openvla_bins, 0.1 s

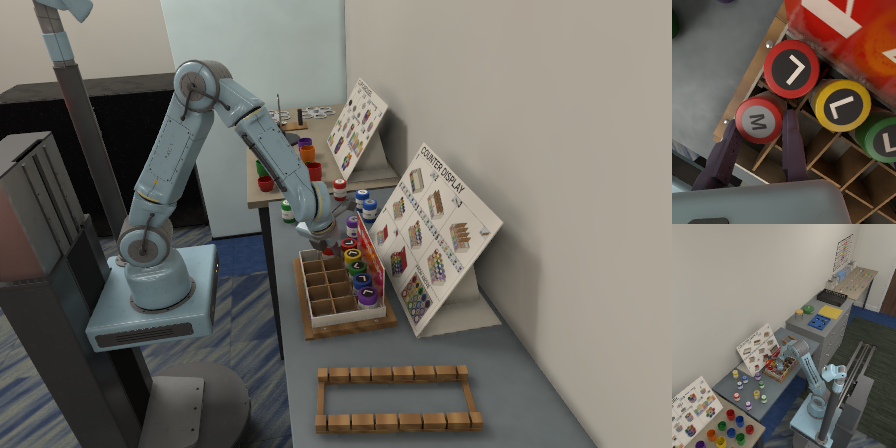R -4 65 1100, 27 59 76, 82 27 -50, 41. Base. Camera 694, -4 -85 -52

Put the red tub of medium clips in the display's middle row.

128 128 128 128 128 128 189 128 128 128
